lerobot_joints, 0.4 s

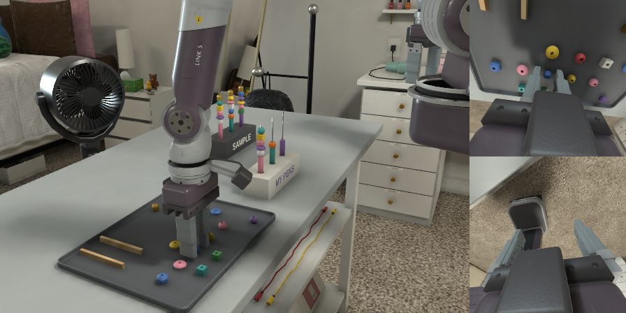R joints 18 -1 33 121 0 27 -18, 314 -269 998, 0 0 -100, 0 -100 0, 94. L joints 38 53 20 94 0 13 -20, 361 424 802, -1 0 -100, 30 -95 0, 28. Torso joints 751. Base. Camera -163 826 1206, 68 -65 -35, -69 -72 -1
{"right_j1.pos": 17.9, "right_j2.pos": -0.7, "right_j3.pos": 33.3, "right_j4.pos": 120.7, "right_j5.pos": 0.1, "right_j6.pos": 26.7, "right_j7.pos": -17.9, "right_grip.pos": 100, "left_j1.pos": 37.9, "left_j2.pos": 52.9, "left_j3.pos": 20.2, "left_j4.pos": 94.0, "left_j5.pos": -0.2, "left_j6.pos": 13.3, "left_j7.pos": -20.1, "left_grip.pos": 30, "t1.pos": 750.6, "forward.pos": 0.0, "left.pos": 0.0, "turn_left.pos": 0.0}

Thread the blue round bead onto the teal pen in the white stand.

{"right_j1.pos": 17.9, "right_j2.pos": -0.7, "right_j3.pos": 33.4, "right_j4.pos": 120.7, "right_j5.pos": 0.0, "right_j6.pos": 26.6, "right_j7.pos": -17.9, "right_grip.pos": 100, "left_j1.pos": 38.1, "left_j2.pos": 53.4, "left_j3.pos": 20.3, "left_j4.pos": 93.7, "left_j5.pos": 0.9, "left_j6.pos": 12.9, "left_j7.pos": -21.4, "left_grip.pos": 30, "t1.pos": 750.6, "forward.pos": 0.0, "left.pos": -0.2, "turn_left.pos": 0.0}
